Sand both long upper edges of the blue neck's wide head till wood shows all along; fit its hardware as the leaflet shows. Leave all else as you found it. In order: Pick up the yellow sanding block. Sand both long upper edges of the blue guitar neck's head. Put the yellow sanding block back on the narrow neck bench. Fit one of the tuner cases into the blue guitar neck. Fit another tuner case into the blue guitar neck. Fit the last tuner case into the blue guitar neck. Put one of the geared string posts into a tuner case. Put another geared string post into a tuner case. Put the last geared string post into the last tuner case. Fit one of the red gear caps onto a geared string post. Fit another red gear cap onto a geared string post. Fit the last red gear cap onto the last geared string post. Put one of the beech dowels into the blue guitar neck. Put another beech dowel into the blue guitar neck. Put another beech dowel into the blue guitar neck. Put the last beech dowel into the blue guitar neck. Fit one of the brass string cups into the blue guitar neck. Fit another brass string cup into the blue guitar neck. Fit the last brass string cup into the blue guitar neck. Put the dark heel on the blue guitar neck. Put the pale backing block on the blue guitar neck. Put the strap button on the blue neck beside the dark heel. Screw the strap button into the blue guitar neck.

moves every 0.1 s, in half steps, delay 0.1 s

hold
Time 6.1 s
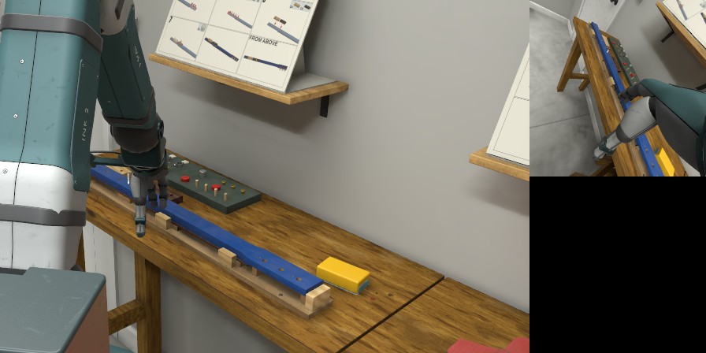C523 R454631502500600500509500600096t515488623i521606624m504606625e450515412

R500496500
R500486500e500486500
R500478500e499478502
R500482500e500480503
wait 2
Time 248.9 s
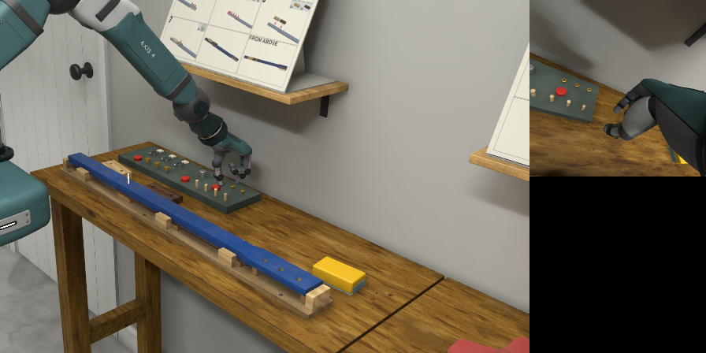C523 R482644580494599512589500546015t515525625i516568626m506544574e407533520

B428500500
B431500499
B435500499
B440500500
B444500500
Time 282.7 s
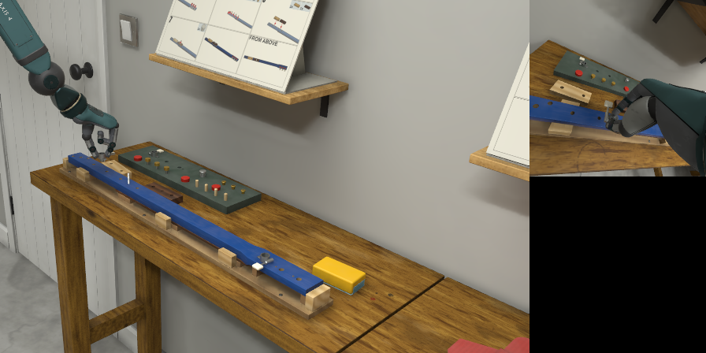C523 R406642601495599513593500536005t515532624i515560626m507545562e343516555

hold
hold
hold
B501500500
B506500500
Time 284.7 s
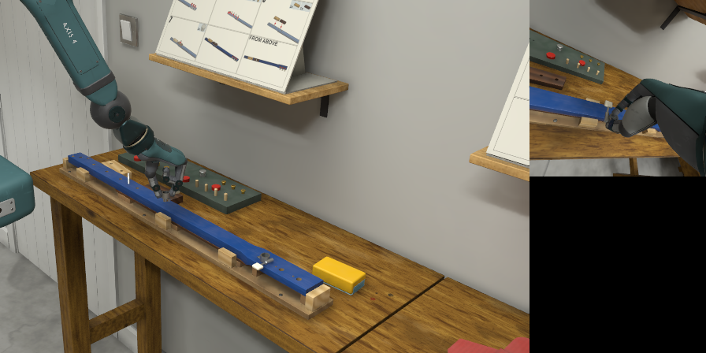C523 R460642545495599513593500536005t515532624i515560626m507545562e397516500

B577500500
B576500499
B574500500
B571500500
B568500500
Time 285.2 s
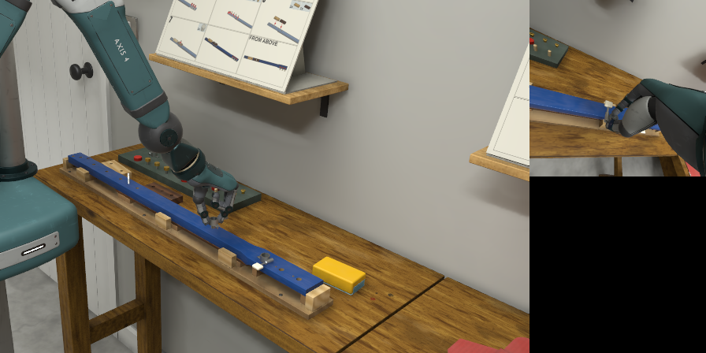C523 R488642517495599513593500536005t515532624i515560626m507545562e424516473

B565500499
B560500499
B555500499
B550500500
B544500500
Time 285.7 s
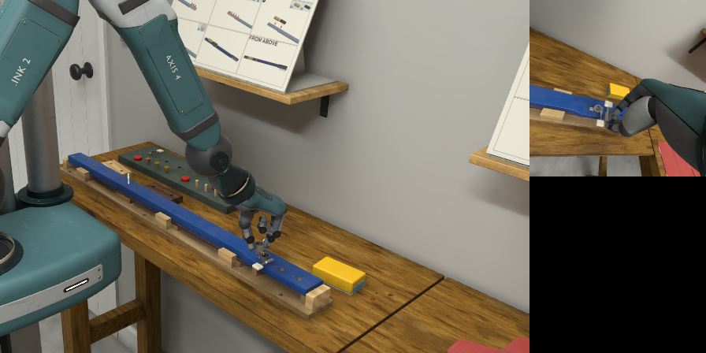C523 R509642496495599513593500536005t515532624i515560626m507545562e445516451

B537500500
B530500500
B523500500
B516500500
B508500500
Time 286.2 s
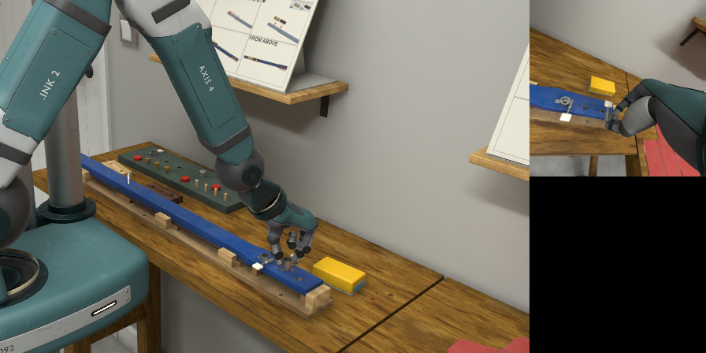C523 R519642485495599513593500535005t515532624i515560626m507545562e455516441

hold
hold
R499500504490488502500
R500502508479474502500
R500502514466456504500
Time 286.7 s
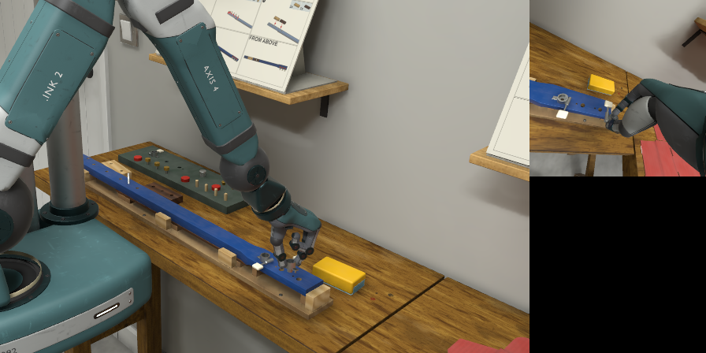C523 R519642486493600502589505546005t515532624i515560626m507545562e456516441

R499502518458440504500
R499502521455430507500
R496504521455426510500
R495506523456422511500
R495506520461420512500
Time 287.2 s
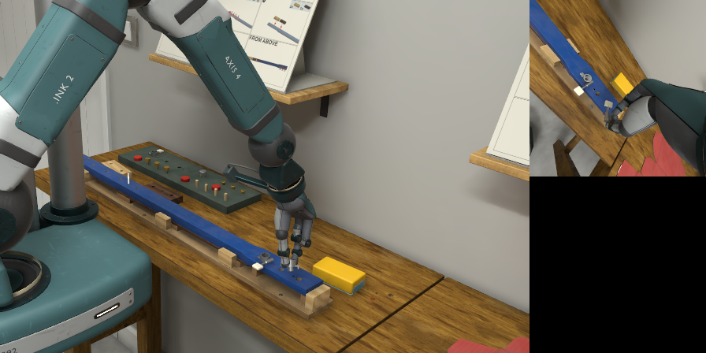C523 R519643489499592461543536583005t515532624i515560626m507545562e460520447

R493506519464418515500
R495506517467418518500
R493506516471418519500
R493506516474418522500
R493506513477418525500
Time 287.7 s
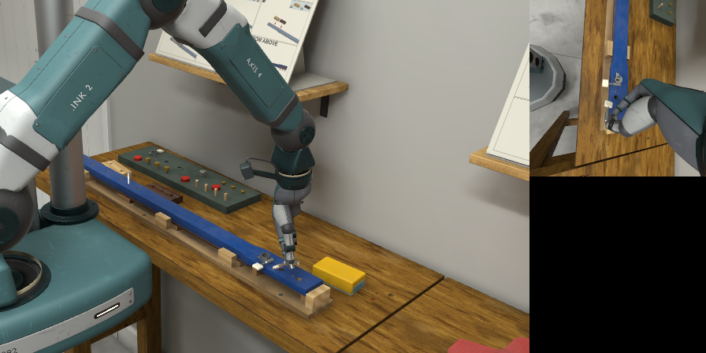C523 R518644492519581444481559579005t515532624i515560626m507545562e465528456

R495504511480418527500
R496504510484420529500
R496504510487420531500
R496504510490422534500
R499502510491424538500
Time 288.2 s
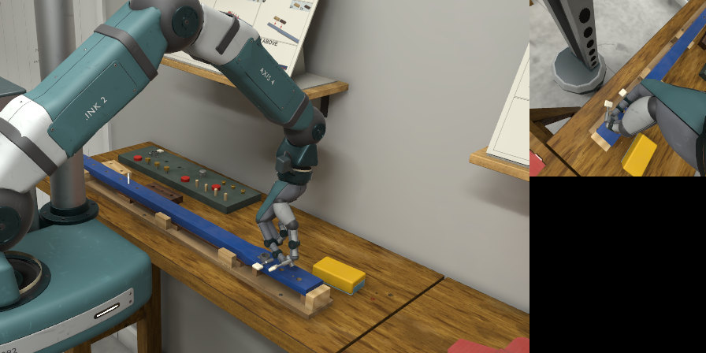C523 R518645496536582455419551529005t515532624i515560626m507545562e469538464

R499502510494426541500
R499504510497428544500
R499504510501432545500
R502502510504434548500
R503502511506440549500
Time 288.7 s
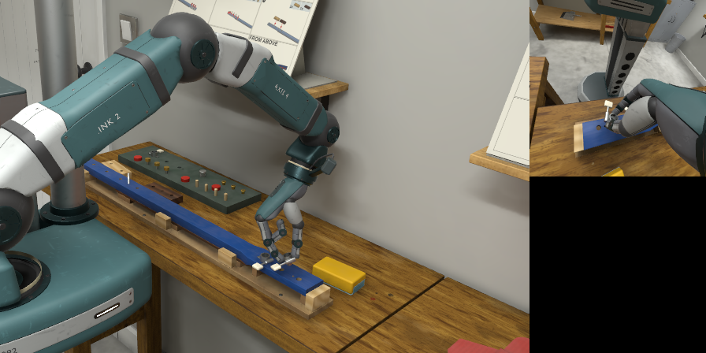C523 R518646498524593473404518477005t515532624i515560626m507545562e475550470

R500504511508448546500
R495510514505464532500
R488514516503478517500
R488510513
hold
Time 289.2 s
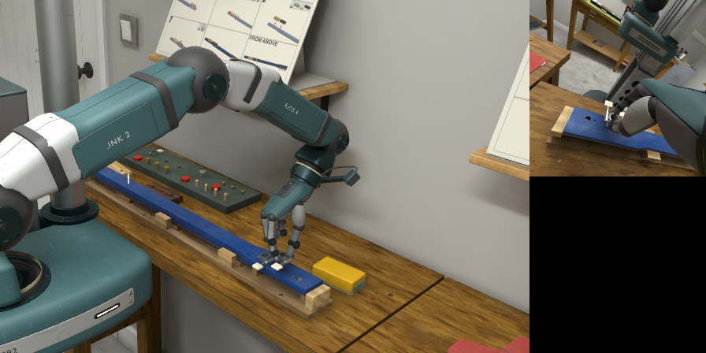C523 R516648502507598482413497450005t515532624i515560626m507545562e477560473

R500500500500500500500
hold
hold
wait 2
R500500497
hold
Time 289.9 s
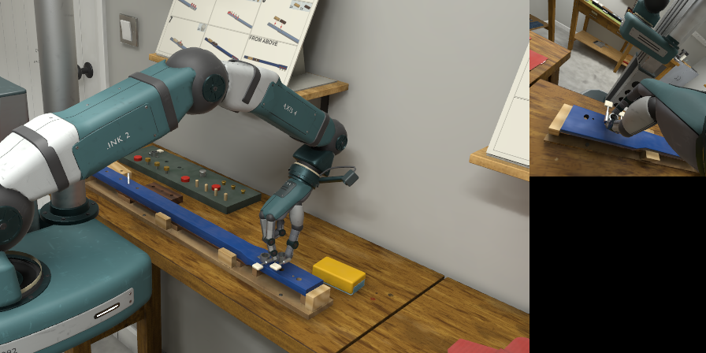C523 R516648502507598482413496450005t515532624i515560626m507545562e477561473

hold
hold
R501510499
R501518499500502500500
R500516500
R499506501
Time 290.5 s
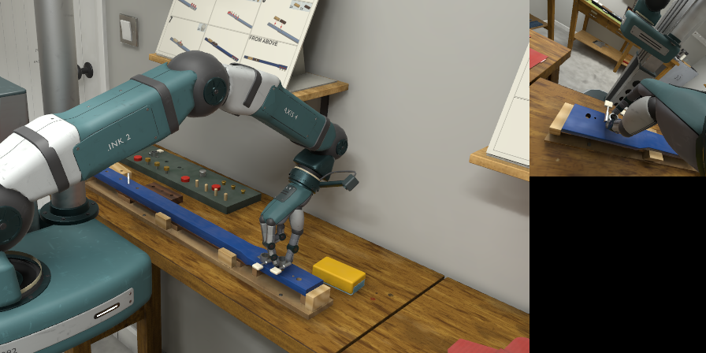C523 R516651502507598481413496451005t515532624i515560626m507545562e478562474

R499502501500500500500
R500500500
R503500500
R503500497
R501500496
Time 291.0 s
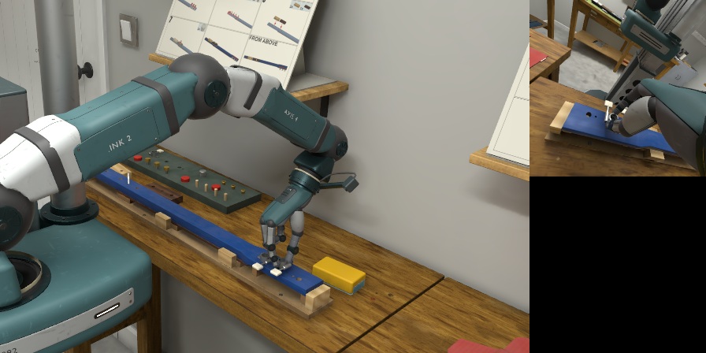C523 R516651502506598481413496451005t515532624i515560626m507545562e478563474

R501500496
R500500497
R496500499
hold
R496500502
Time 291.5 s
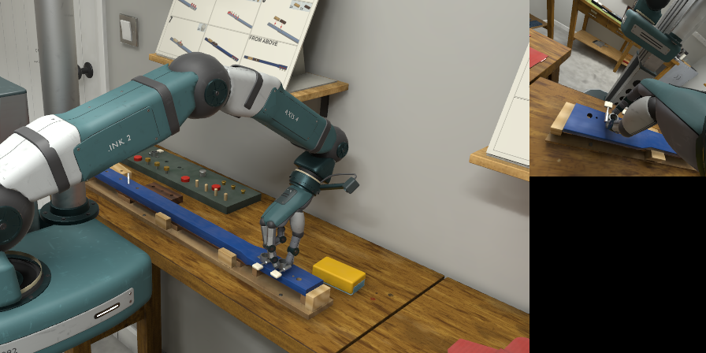C523 R516651501506598481413496451005t515532624i515560626m507545562e478562474

R497500503
hold
R501500501
hold
R504500498
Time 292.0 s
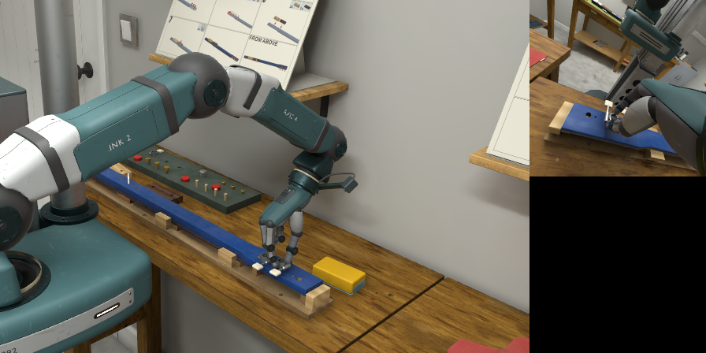C523 R516652502506598481413496451005t515532624i515560626m507545562e478563474

hold
R501500499
R499502499
hold
hold
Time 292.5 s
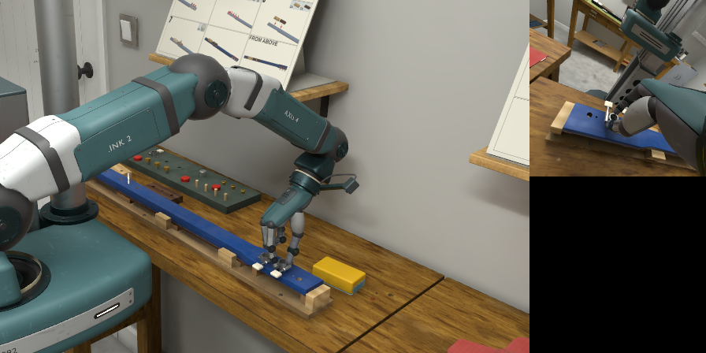C523 R516652502506598481413496451005t515532624i515560626m507545562e478563474

hold
R499500501499502499500
R499500501497504497500
R499504501497504497500
R500506500
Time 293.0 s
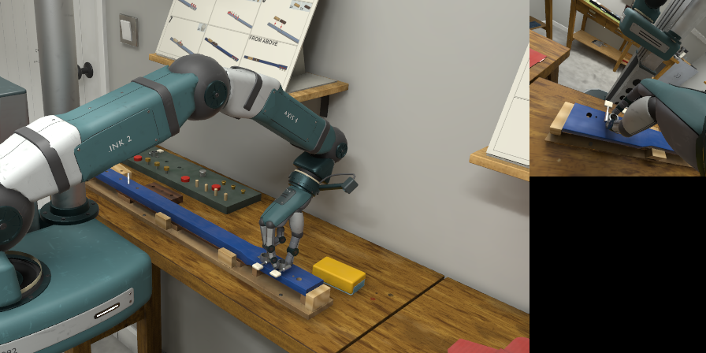C523 R516652502507598480412497453005t515532624i515560626m507545562e478563474

hold
hold
R499500499
hold
Rt502515495i502486495
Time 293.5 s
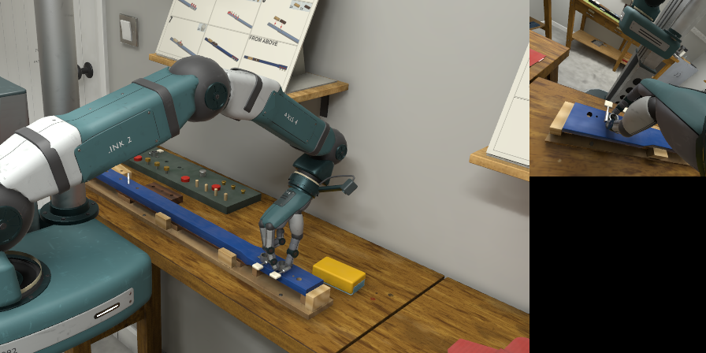C523 R516653502507598480412497453005t515532624i515560626m507545562e478564474

Rt501505499i501495499
Rt500499500i500501500
Rt500497500i500503500
Rt500495500i500505500
Rt500494499i500506499m500499505
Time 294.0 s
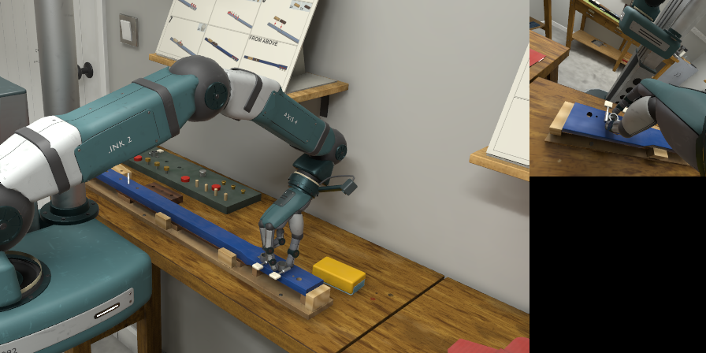C523 R516653502507598480412497453011t515528625i515564626m507545562e478564474

Rt500497500m500499504
Ri500502500m499499508
Rt500501500m499500506
R500492500m499500506
R500484500m500499503
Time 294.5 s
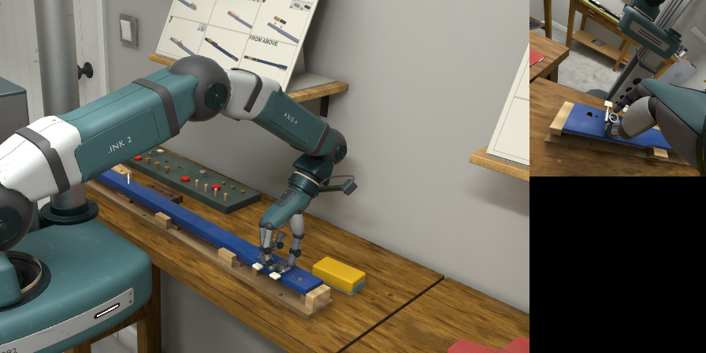C523 R516652502507598480412497453014t515527624i516568626m506544572e478563474

R500480500m500500502
R500484500m500500502
hold
R500496500
Rt500504500i500494500
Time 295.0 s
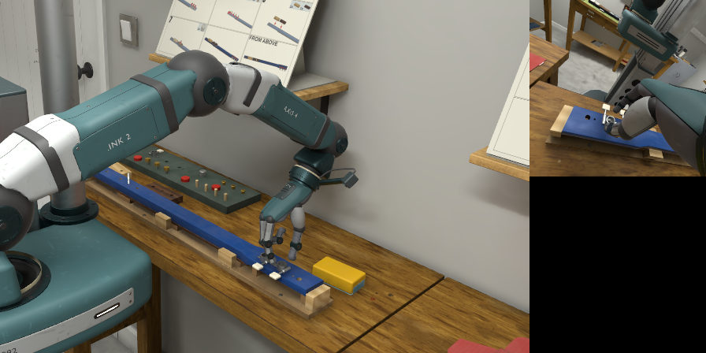C523 R516649502507598480412497453013t515527624i516567626m506543574e477562474

hold
Rt500504500i500493499
Rt500504500i501493499
hold
Rt499504500i500496500
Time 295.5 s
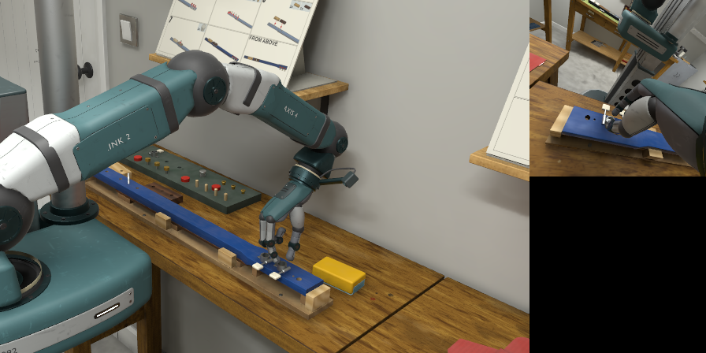C523 R516649502507598480412497453002t516533624i516557625m506543574e477562474

Rt500504500i500497500
Rt500504500i500496500
Rt500504500i500496500
Rt500504500i501496500
Rt500504500
